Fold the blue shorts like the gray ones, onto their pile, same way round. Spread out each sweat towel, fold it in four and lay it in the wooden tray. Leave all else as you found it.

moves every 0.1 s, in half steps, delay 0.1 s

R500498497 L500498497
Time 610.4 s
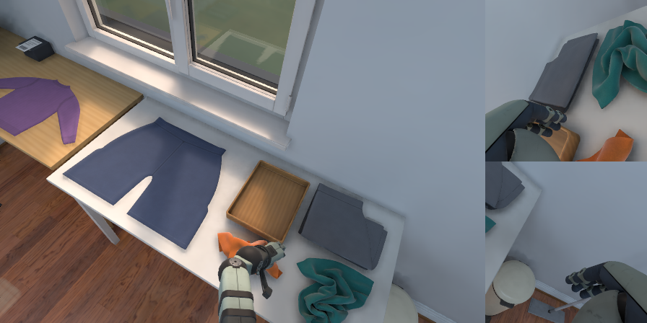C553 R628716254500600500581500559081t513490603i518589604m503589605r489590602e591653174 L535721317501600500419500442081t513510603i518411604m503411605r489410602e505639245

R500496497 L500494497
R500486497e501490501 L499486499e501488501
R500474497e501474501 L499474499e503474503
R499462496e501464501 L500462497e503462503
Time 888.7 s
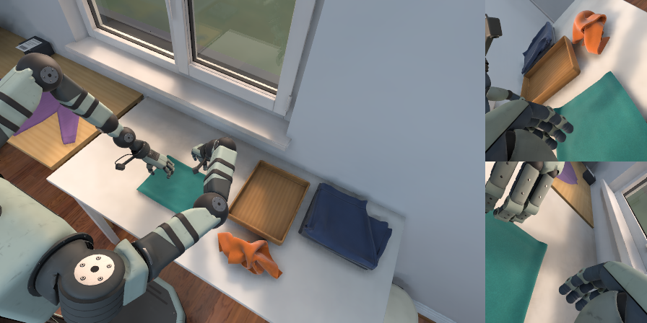C553 R470722414502600502437500578049t512509604i518570606m503570605r489570602e486659331 L437721397499600500401499516048t512491604i518431605m503430605r489430602e381612396

R465490510501468499500t500498500i500501500m500501500r500501500 L517490463499532499500t500501500i500499500m500499500r500499500
R466492511501470499500t500495500i500504500m500504500r500504500e428454558 L517490466500530500500t500504500i500496500m500496500r500496500
R470490510501474499500t500499500i500501500m500501500r500502500e421460551 L516492470500528500500t500501500i500499500m500499500r500499500
R480488506501482499500t500497500i500503500m500504500r500504500e438478534 L511494477500520500500t500504500i500496500m500496500r500496500
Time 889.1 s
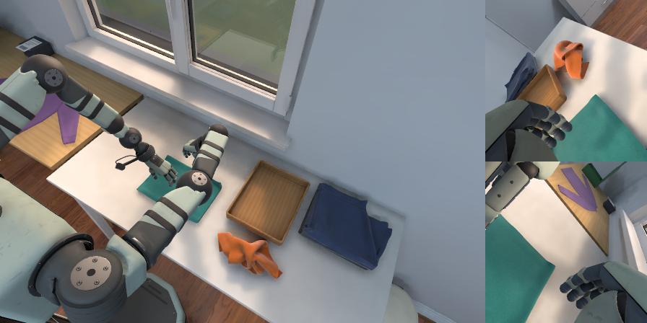C553 R463720418502600504420500560055t512505604i518573606m503573605r489573602e475650343 L441719389500600500408500540053t512493604i518428605m503427605r489427602e386611393

R482490501501486499500e459492518 L508496483500514500500
Rm500502500e480498509 L506498489500508500500
R496498493 L503498494
R499498493500500500500
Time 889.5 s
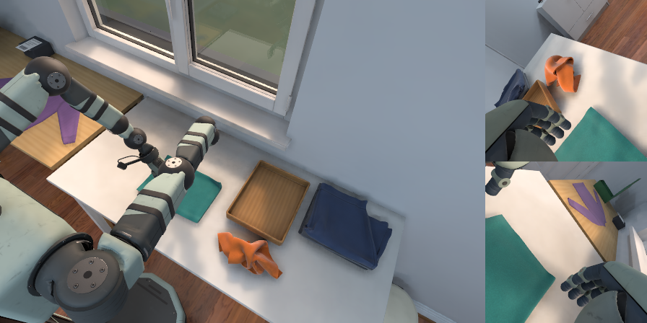C553 R460719420503600504414500551061t512503604i518576606m503576605r489577602e465647347 L443719386500600500414500550060t512497605i518424605m503424605r489424602e388611392

hold
R496498493
hold
hold
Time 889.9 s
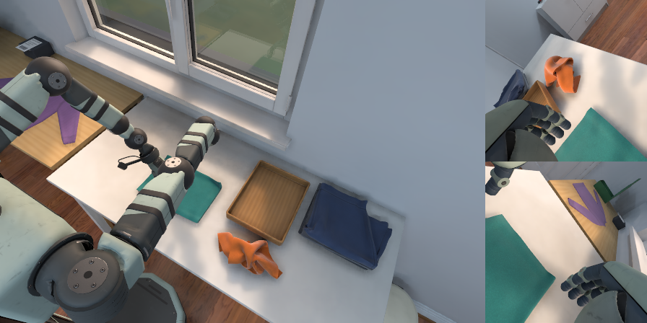C553 R460719420503600504414500550061t512503604i518576606m503576605r489577602e465647347 L443719386500600500414500550061t512497605i518424605m503424605r489423602e388611392

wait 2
R499502493 L499502499
R499512493e500518500 L499514499e497522503
R496528493e500534500 L499530499e497538503
R497542494e500546500 L500544497e500550503
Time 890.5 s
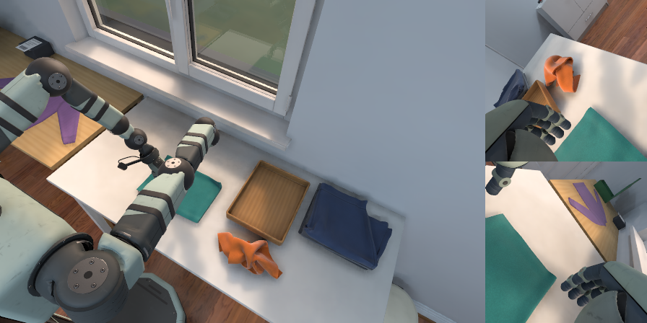C553 R460721419503600504414500550061t512503604i518576606m503576605r489577602e465648347 L443720386500600500414500550061t512497605i518424605m503424605r489423602e388613392

R499550496e499550499 L501552499e501556504
R499550493e499550499 L499550499e503554503
R497542494e497546500 L499544499e501548501
R496542493e497546500 L499542496e501548501
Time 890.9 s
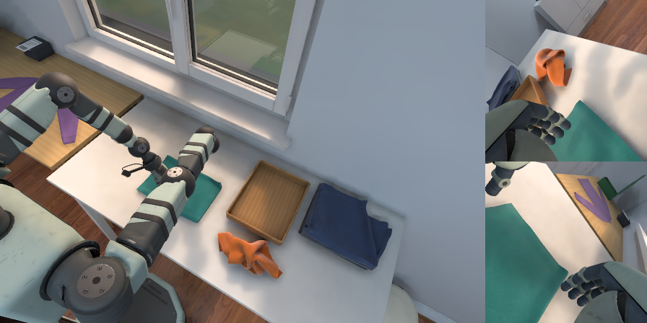C553 R460731420503600504414500550061t512503604i518576606m503576605r489577602e465658347 L443731386500600500414500550061t512497604i518424605m503424605r489423602e388623392

R496538493e500542500 L499538496e499544501
R499536493e500540500 L499538499e499544501
R499530493e500538500 L499532499e500538500
R499518493e501528501 L500520497e499526499
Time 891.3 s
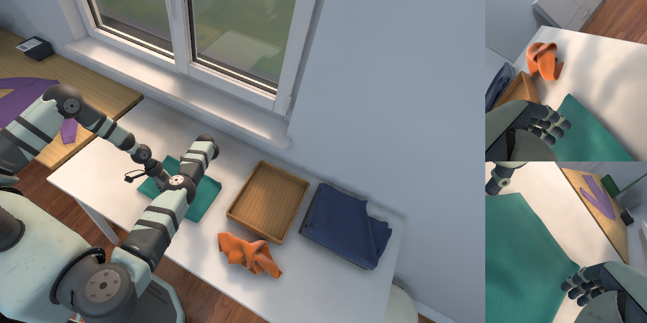C553 R460740420503600504414500551061t512503604i518576606m503576605r489577602e465668347 L443740386500600500414500550061t512497604i518424605m503424605r489423602e388632392

L500504497
R499496493
hold
hold
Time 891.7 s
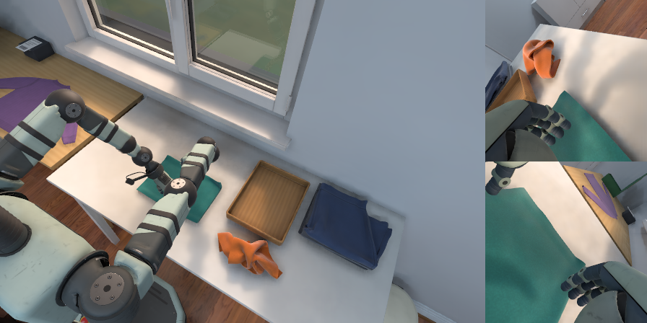C553 R460743420503600504414500551061t512503604i518576606m503576605r489577602e465671347 L443742386500600500414500550061t512497605i518424605m503424605r489423602e388635392

hold
R496502496 L497504500
R496504496 L493508499
R494508497499500501500 L492510497
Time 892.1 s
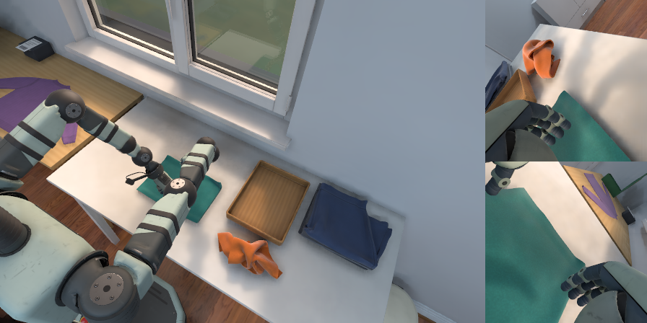C553 R460743420503600504414500551061t512503604i518576606m503576605r489577602e465671347 L443743386500600500414500550061t512497605i518424605m503424605r489423602e388635392

R493512499 L492514497
R494516500497500503500 L490518499
R497518497497500503500 L492520500
R497518494 L496522499
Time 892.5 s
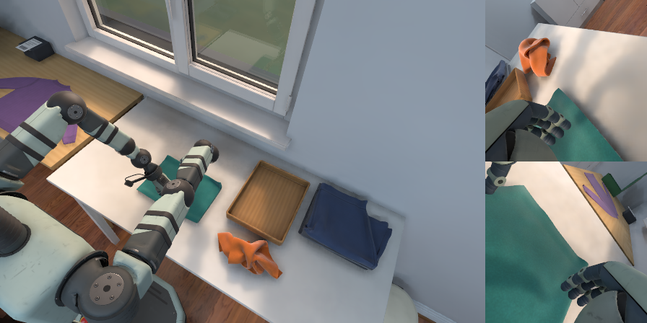C553 R459746421501600503414500551061t512503604i518576606m503576605r489577602e463673348 L441746386500600500414500550061t512497605i518424605m503424605r489423602e388637393

R497520494 L499522499
R497518494 L500520497
R499516493500500500500 L500518497
R499512493 L499514499
